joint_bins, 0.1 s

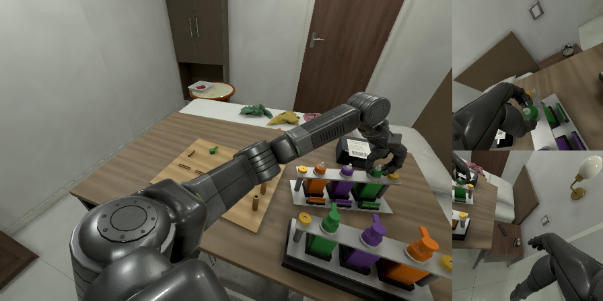R joints 15 119 15 121 108 -67 38, 365 -336 1190, 0 0 -100, 100 0 0, 96, tips 15 -12 123, 21 106 124, 4 106 125, -13 107 122, -28 104 102. L joints 72 19 -40 59 58 -77 -16, 661 141 982, 0 1 -100, -77 63 1, 26, tips 16 -27 125, 24 -68 125, 6 -67 125, -10 -40 60, -21 -39 55. Torso joints 294. Base. Head 54 37. Camera 63 69 1397, 44 65 -62, 81 -59 -3

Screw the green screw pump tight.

128 128 128 128 128 128 128 255 128 128 128 128 128 128 128 128 128 128 128 128 128 128 128 123 130 125 145 105 128 173 63 129 130 128 128 127 128 128 126 128 128 128 129 128 128 129 128 128 128 128 128 128
